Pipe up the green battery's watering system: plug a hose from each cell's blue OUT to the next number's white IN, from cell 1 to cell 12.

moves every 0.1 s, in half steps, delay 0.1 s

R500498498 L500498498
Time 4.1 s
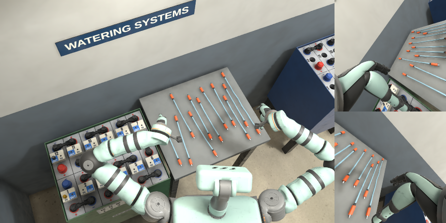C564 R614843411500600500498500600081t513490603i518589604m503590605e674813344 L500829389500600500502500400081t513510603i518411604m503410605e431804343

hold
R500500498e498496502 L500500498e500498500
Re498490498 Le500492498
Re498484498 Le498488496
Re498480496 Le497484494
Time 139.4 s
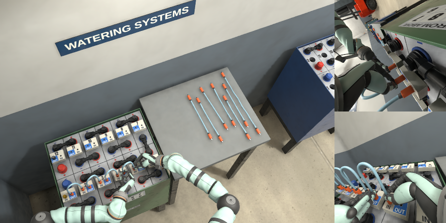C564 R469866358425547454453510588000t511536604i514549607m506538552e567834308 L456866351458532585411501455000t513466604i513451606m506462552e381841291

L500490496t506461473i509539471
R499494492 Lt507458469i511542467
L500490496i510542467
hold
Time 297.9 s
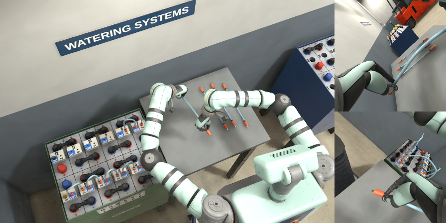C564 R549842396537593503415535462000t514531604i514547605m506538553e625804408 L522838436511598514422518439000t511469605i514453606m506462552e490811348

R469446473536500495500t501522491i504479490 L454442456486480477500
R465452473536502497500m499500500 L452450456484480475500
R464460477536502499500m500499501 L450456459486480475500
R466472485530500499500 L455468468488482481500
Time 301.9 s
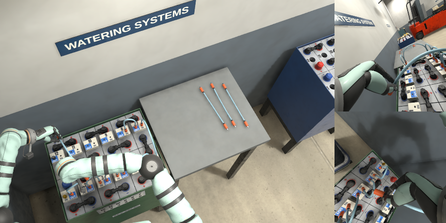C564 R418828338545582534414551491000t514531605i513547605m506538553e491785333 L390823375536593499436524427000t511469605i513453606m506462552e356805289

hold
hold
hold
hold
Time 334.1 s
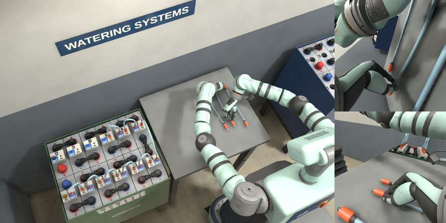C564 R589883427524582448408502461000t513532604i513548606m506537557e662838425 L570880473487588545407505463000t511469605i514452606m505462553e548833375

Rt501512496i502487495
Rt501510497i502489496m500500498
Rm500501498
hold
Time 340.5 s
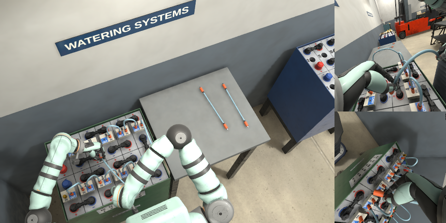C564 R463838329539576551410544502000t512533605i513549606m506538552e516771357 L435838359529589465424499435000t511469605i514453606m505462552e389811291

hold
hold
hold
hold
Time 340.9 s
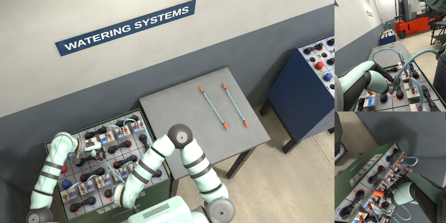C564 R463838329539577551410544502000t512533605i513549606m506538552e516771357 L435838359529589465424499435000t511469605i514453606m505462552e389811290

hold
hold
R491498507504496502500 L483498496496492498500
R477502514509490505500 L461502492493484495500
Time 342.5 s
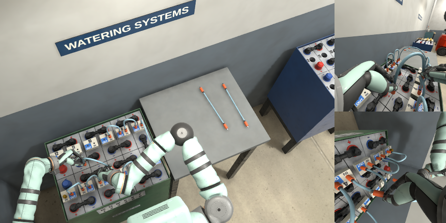C564 R441841351497564577404519481000t512532605i513548606m506538552e519789367 L414841355572568485482498402000t511469605i514452606m505462552e378818267

R473502535504486518500t505533482i507467480 L499504506498470484500
R475502535502488520500t505536478i508464476 L499504510500468484500
R477504534500488520500t505536479i508464477 L501504512502468484500
R477504534498488518500t504529485i506470483 L502506516505470485500t505472487i505528486
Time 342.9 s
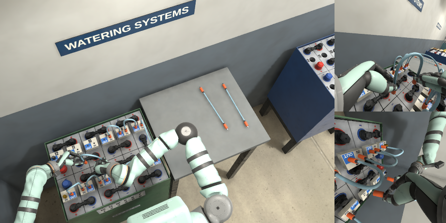C564 R434842359482561577404506472000t513533605i513548606m506538552e524797371 L413842358581558503505498400000t511469605i514452606m505462552e376820260

R477504536498488518500t503524489i505475488 L500506522505470485500t505474488i505526487
R480508542496490518500 L499508530505470485500t505472487i505528486
R483516558497494512500 L493518555503480492500t506467484i507532482
R489524575501500508500 L489526577t507464480i508536478
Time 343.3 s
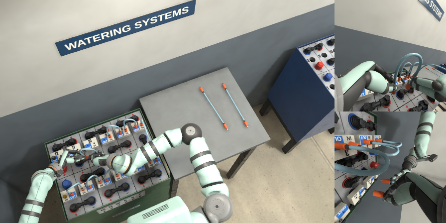C564 R428844368468560574407494465000t512532605i513548606m506538552e530805373 L412844365584549523527500404000t511468605i513453606m505462552e376823258

R498538583501502506500t503526487i505473486 L496538587t508460475i509539473
R507546578500502504500t504531484i506469482 L504546582502500502500t508457471i510542468
R514548561502502504500t504530485i506469483 L512548563t510454467i512544464
R516544541502502504500t503526487i505473486 L516544543
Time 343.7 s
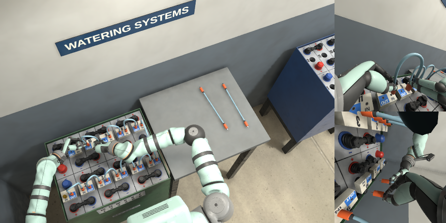C564 R427853386467558574406491466000t513533605i514548606m506538552e534812375 L410853383584548524528500404000t511468605i513452606m505462552e383831274

R514536523t503526488 L516536525
R511528513502500504500t504528486i506471484 L513528511
R507518505502500504500t505532482i507467480 L509518505t509458470i511544467e511504513
R504510502t505536478i508463476 L506508503t507463477i509540474
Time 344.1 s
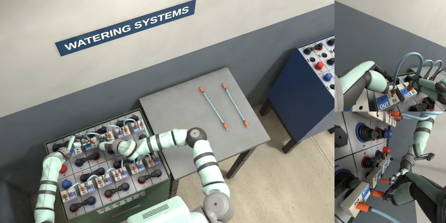C564 R430861390468558575406490467000t512533605i513548606m506538552e537819375 L413861388584548525528500404000t511466605i513451607m505462552e389837281

Rt506539474i509460472 Lt506469483i507534481m500499499
Rt507542470i510458467 Lt505476489i506528487
Rt508544468i511457465 Li505528487
R504496500 Lm500501501
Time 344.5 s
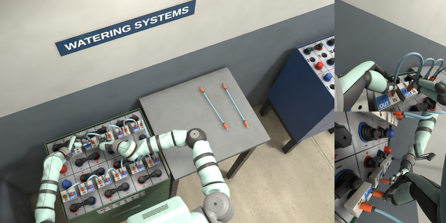C564 R430862391469558575406490468000t513533604i513549606m506538552e536820374 L413862388584548525528500404000t511468605i513452607m505461551e389836282

hold
Lt505474488
L506496499
hold
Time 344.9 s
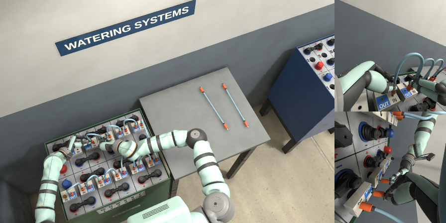C564 R430862391468557576406490468000t512534604i513550606m506538552e537821374 L413862388584548525528500404000t511468605i514452607m505462552e389836282

hold
L504498500
hold
hold
R500498504 L502496498
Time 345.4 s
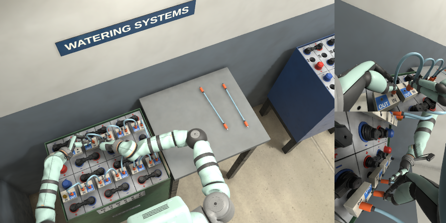C564 R430862391468557576406490468000t512534604i513550606m506538552e537821374 L413862389584548525528500404000t511468605i514452607m505462552e389836282

R497500506 L500496498
R499504506 L500500498
R500506502 L502504500
R502508502 L502508500
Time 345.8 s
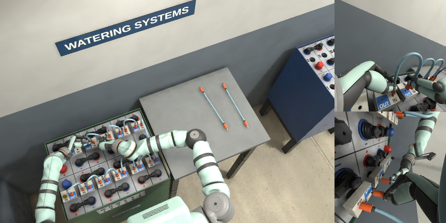C564 R429863391468557576406489468000t512534604i513550606m506538552e536821374 L413863388584548525528500404000t511468605i514452607m505462552e389837282

R502510502 L502508500
R502506502 L504504500
R502502502 Lt505469485i506531483
R503502506 L510502503500500502500t506465481i507535479
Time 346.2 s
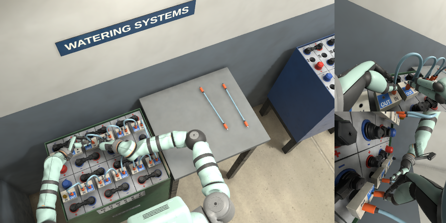C564 R429864391468557576406490468000t512535604i513550606m506538552e536822374 L413864388584548525528501404000t511468605i514452607m505462552e390838282

R503502510 L515502505t507461477i508538475
R503504514 L517504504t508458473i509541470
R503506514 L517506504t509455468i511544465
R503508512 L513508505t509454466i511545463
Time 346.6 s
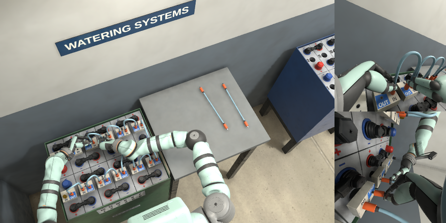C564 R429864392468557576406490468000t512535604i513550606m506538552e536822374 L414864389584549525528501404000t511468605i514453606m505462552e391838283

R501510510 L506510503
hold
hold
R501512510e500500500 L506510501
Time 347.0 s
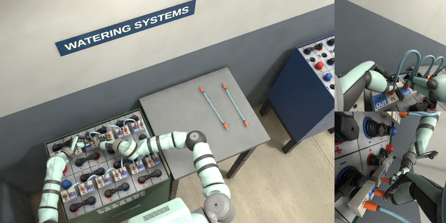C564 R429865393468557576406489468000t512535604i513550606m506538552e536823374 L415865389584549526529501404000t511467605i514452607m505462552e391838283

R501514512e500502500 L506514501
R503516512e502506500 L506516499
R503516514 L506516499
R501516514 L504516502
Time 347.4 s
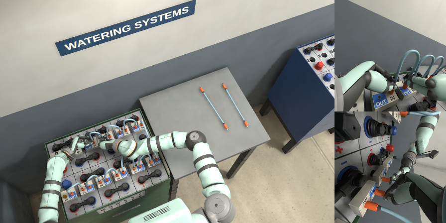C564 R430865393468557576406489468000t512535604i513551606m506538552e536823374 L415865389584548526529501404000t511467605i514452607m505462552e391839283

hold
hold
R501518514 L503518506
R502520516 L503522506
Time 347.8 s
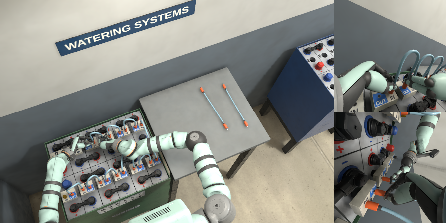C564 R430865393468556576406489468000t512536604i513551606m506538552e536823374 L415865388584548526529502404000t511467605i514452607m505462552e391839283

R502520516
hold
Rt509540469i512453465
hold
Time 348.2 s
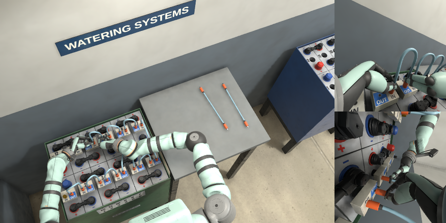C564 R430866394468556576406489469000t510538603i513552606m506538552e536823374 L415866389584548526529502404000t511467605i514451607m505462552e392840284

Rt511538471 Lt509456467
hold
R503518512 L504512502
R505520512 L502510502
R507520509 L502510504
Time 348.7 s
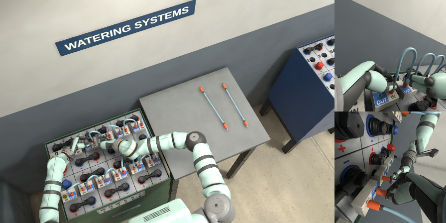C564 R430866394468556576406489469000t509539602i513553606m506538552e536824374 L415866389584548526529502404000t511466605i514451607m505462552e392840283

R507522509 L502508504
hold
hold
R509520511
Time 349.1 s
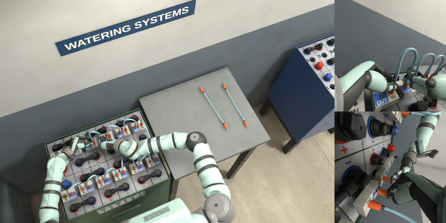C564 R430867394468556576406489468000t507541602i512555607m506538552e536824374 L415866389584548526528501404000t511466605i514451606m505462552e392839284

R511522511
R511522511t512534473
R511522511i513448463
hold
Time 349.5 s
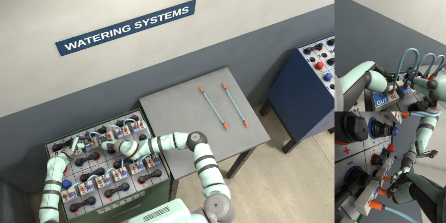C564 R431867393467556576406488468000t507543601i512557607m506538552e537825374 L415866389584548526528501404000t511466605i514451606m505462552e392839284

hold
hold
R509524513
R511524513t512531475
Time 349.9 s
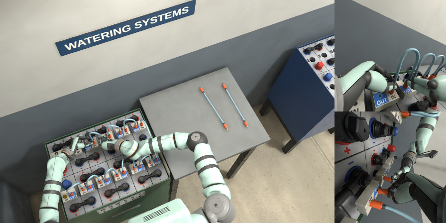C564 R431867394467556576406488468000t507545600i512558607m506538552e538825374 L415866389584548526528501404000t511466605i514451606m505462552e392839284

R511524513
R511524515
hold
hold
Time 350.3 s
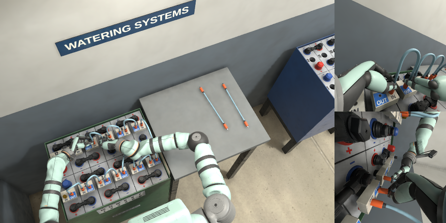C564 R432867394467556576406488468000t508546600i512560607m506539552e538825374 L415866389584548526529501404000t511466605i514451606m505462552e392839284

hold
R510526517
R510526519
R510528519 L502510504
R510524517
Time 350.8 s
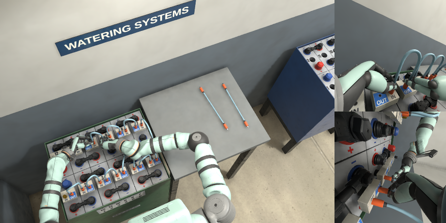C564 R432868394467557576406488468000t508546600i512560607m506539552e539825374 L415866389584548526528501404000t511466605i514451606m505462552e392839284

hold
Rt511529476
hold
hold
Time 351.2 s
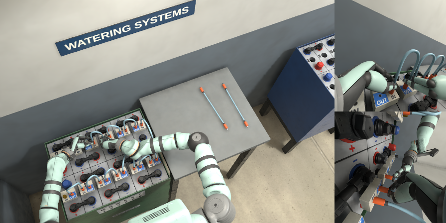C564 R432868395468556576406488469000t508546600i512560607m506539552e539826374 L415866389584548526528501404000t511466604i514451606m505462552e392840284

R509516511 L502506504
R509510509 L504502502
R511504507 L504498500
R513500507 L506496497
R511498505 L506494497
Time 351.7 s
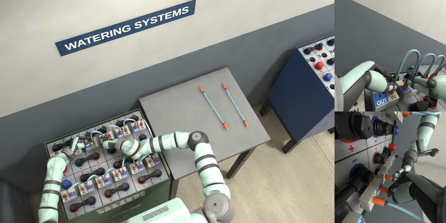C564 R432868395469557576405489470000t509546600i512560607m506539552e539824374 L415866389584549525528501404000t511466604i514451606m505462552e391839283

R511498505
Lt509458470i511545466
Lt507463477i509540474m500499499
Lt506467482i507536479
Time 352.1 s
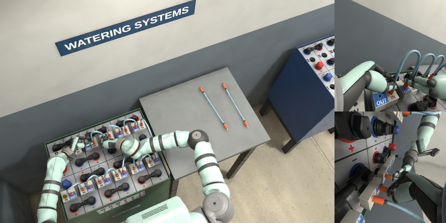C564 R433867395469557576405489470000t510546600i512560607m506539552e539824374 L415866389584549525528501404000t511466604i513451606m505462552e390839282

Lt507463478i509540475
R508500503t509528477i513446466 Lt509458472i511544468m500500501
R504498502t507519487i510454476m500499502 Lt510455467i512546463
R498498498t503497499i504475492m499499503
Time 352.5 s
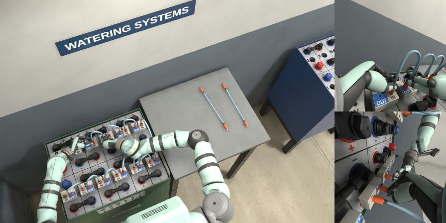C564 R433867395469557576405490470000t511546600i512560607m506539552e539824374 L415866389584549525528501404000t511467605i513451607m505461552e390838282

R494498499500496502500t502481504i501493498m499498509 Li512546463
R494498497500500502500t501480504i501497499m500499505 L504496498
R497496494500504502500t502481503i501499498m500500503
R501492494500508502500t500491501m500500502
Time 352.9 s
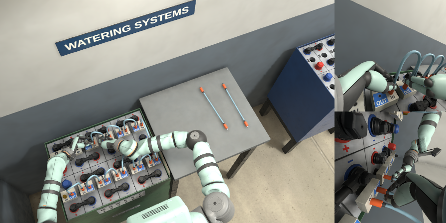C564 R431867394471557577405490472005t513528604i513555606m505536559e536825374 L415866389584549525528501404000t511466605i513451607m505462553e390838282

R503488492500510502500
R505484487502512502500m500500502
R506478483502512502500t500500501m500500502
R508474479500512502500t500501501i499500501e490496499
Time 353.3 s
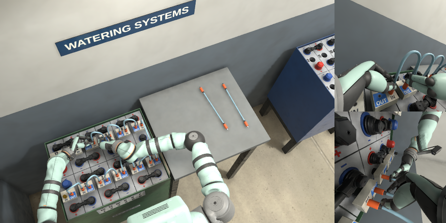C564 R431864393479557579402490481010t513523604i513554604m505536561e535825373 L415866389583549525528501404000t511466605i513451607m505462553e390838282

R510470477502508502500t500501500
R513470473502504500500
R517468468
R517468466
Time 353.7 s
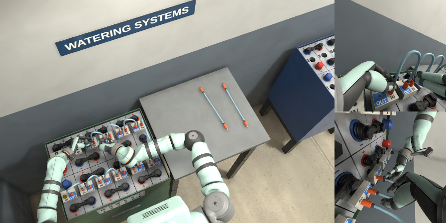C564 R433859388482557580402490486009t513524605i513555605m505536562e535824373 L415866389584549525528501404000t511466605i513451607m505462553e390839282

R515468466
R515468468
R514468475
R510472481
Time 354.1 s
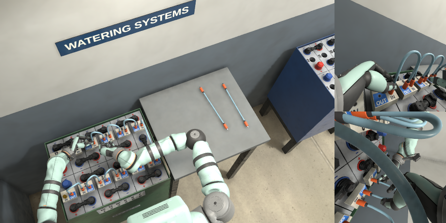C564 R436853381482557580402489486009t513524604i513555605m505536562e536822374 L415866389584549525528501404000t511466605i513451607m505462553e390839282

R507484487
hold
hold
hold
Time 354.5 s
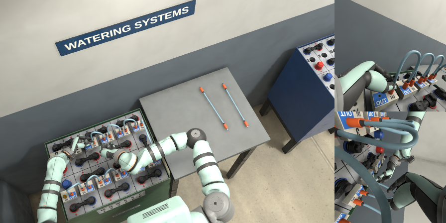C564 R437849378482557580402490486009t513523604i513555605m505536562e536820374 L415866389584549525528501404000t511466605i513451607m505462553e390839282

L504496500t509459471i511544468m500501501
R504496498 L502494500t505476487i506529485m500500502
R506490497 L496486498t503498498i501506497m500503506
R508480499498498500500 L489474495t502506500i500497499m500503507
R512466497494496499500e513468507 L485448491t503506500i500496499m500501507
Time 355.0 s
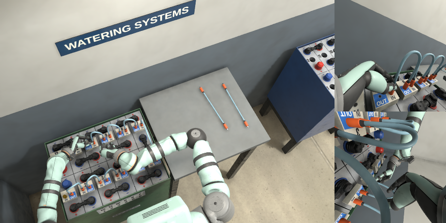C564 R438849378483557580402490486009t513523604i513555605m505536562e536820374 L415865389583549525528501404000t511468605i513452606m505463555e390838282

R518450494492496497500e515454507 L485428487t502507500
R520440494491494495500e521450508 L497410490505506508500t501503500
R522432498489492495500e523444506 L512396497508512517500t500501500i500499500
R522430500487492495500 L524394502508516523500t500499500
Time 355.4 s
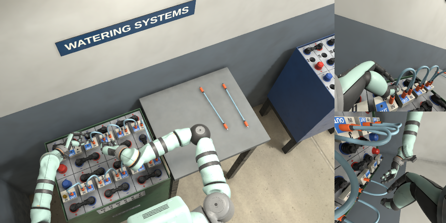C564 R441838378481562576402491482009t513523604i513555605m505536562e541808376 L412848387582552524525504403005t513474604i513448605m505464562e385827281

R522432500487492495500 L535392505511520527500
R522436498487490493500 L545398506513520529500
R522440498487490493500 L549404507513520529500e513438533
R520446498489492495500 L551412509513520529500
